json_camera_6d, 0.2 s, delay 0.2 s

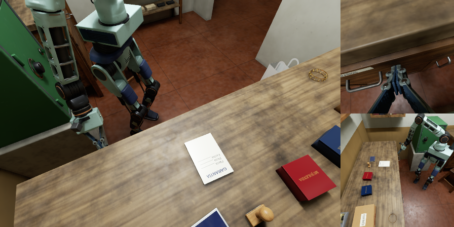R -270 159 667, 27 88 40, -90 37 -22, 0. Camera 1418, -4 -57 -82
{"arm": {"position": [-0.270, 0.159, 0.667], "rotation": [0.338, 0.302, -0.891, -0.903, 0.372, -0.217], "gripper": 0.000}}

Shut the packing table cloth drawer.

{"arm": {"position": [-0.265, 0.173, 0.653], "rotation": [0.330, 0.282, -0.901, -0.906, 0.364, -0.218], "gripper": 0.000}}
